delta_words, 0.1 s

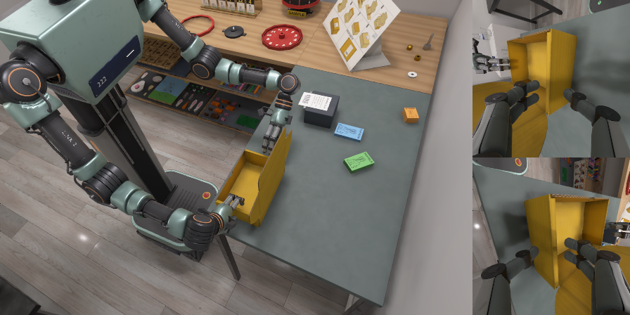R -101 872 423, 30 75 59, 34 -66 67, 39, tips 0 -28 145, 12 28 146, -12 28 146. L 26 856 647, -34 67 -66, 31 74 59, 37, tips 0 28 145, 12 -26 147, -12 -27 147. Base. Camera 1764, -9 81 58, 99 11 0

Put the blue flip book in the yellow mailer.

R up 2 tipaway 2 tipright 1 close 1t500500500i500500500m500500500 L down 1 tipaway 0t500500500i500499500m500500500 B500500500
